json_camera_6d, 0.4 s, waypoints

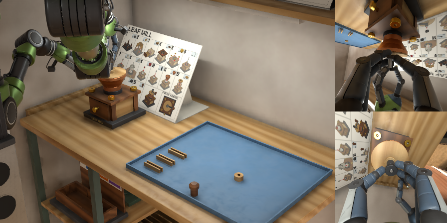R -211 -194 1890, 1 92 40, -43 37 -83, 21, tips 0 -21 145, 12 16 146, -12 18 147. L -290 -158 1901, 83 49 26, -2 -44 90, 4, tips 0 12 145, 12 -8 146, -12 -10 145. Base. Camera 880, -3 -90 -44
{"right": {"position": [-0.211, -0.194, 1.890], "rotation": [0.904, 0.165, -0.396, -0.428, 0.367, -0.826], "gripper": 0.021, "thumb": [0.000, -0.021, 0.145], "index": [0.012, 0.016, 0.146], "middle": [-0.012, 0.018, 0.147]}, "left": {"position": [-0.290, -0.158, 1.901], "rotation": [-0.550, 0.757, 0.352, -0.024, -0.436, 0.900], "gripper": 0.004, "thumb": [0.000, 0.012, 0.145], "index": [0.012, -0.008, 0.146], "middle": [-0.012, -0.010, 0.145]}, "base": [0.000, 0.000, 0.000]}

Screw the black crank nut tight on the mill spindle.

{"right": {"position": [-0.210, -0.190, 1.891], "rotation": [0.070, 0.432, -0.899, -0.997, 0.023, -0.067], "gripper": 0.000, "thumb": [0.000, -0.005, 0.139], "index": [0.012, 0.005, 0.142], "middle": [-0.012, 0.006, 0.142]}, "left": {"position": [-0.289, -0.157, 1.901], "rotation": [-0.552, 0.756, 0.351, -0.025, -0.436, 0.900], "gripper": 0.000, "thumb": [0.000, 0.006, 0.142], "index": [0.012, -0.003, 0.144], "middle": [-0.012, -0.004, 0.144]}, "base": [0.000, 0.000, 0.000]}
